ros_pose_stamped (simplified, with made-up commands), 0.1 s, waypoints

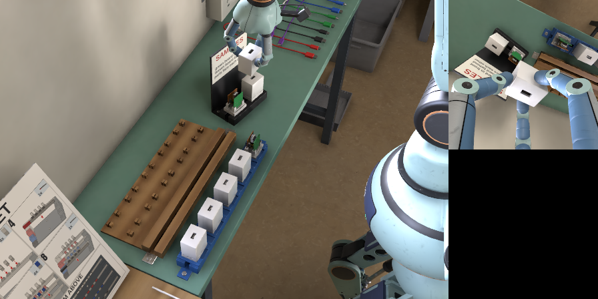R 375 -125 238, 8 -9 -99, 34 94 -6, 34, tips 0 -23 146, 22 12 146, -23 13 146. Base. Camera 215 805 1031, 15 -63 -76, -97 -23 0
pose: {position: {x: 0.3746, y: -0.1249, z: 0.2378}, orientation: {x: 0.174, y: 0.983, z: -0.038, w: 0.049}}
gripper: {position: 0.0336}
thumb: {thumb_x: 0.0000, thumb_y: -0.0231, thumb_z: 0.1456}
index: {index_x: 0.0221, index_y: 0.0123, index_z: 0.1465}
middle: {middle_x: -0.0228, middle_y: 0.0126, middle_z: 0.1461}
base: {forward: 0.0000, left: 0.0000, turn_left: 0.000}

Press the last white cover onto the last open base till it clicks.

pose: {position: {x: 0.3587, y: -0.0773, z: 0.2163}, orientation: {x: 0.150, y: 0.987, z: -0.032, w: 0.047}}
gripper: {position: 0.0195}
thumb: {thumb_x: 0.0000, thumb_y: -0.0143, thumb_z: 0.1420}
index: {index_x: 0.0057, index_y: 0.0051, index_z: 0.1395}
middle: {middle_x: -0.0077, middle_y: 0.0059, middle_z: 0.1397}
base: {forward: 0.0001, left: 0.0000, turn_left: 0.000}
